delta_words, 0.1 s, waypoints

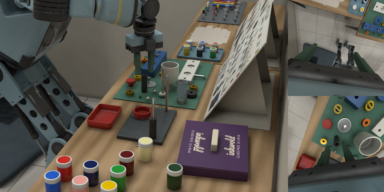R 4 616 1425, 0 100 -2, 88 1 48, 36. L 19 347 1951, 0 100 0, -26 0 -96, 110. Camera 703, 0 45 89, 100 -1 0

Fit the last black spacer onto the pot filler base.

R down 20 near 1 tipaway 0 L right 0
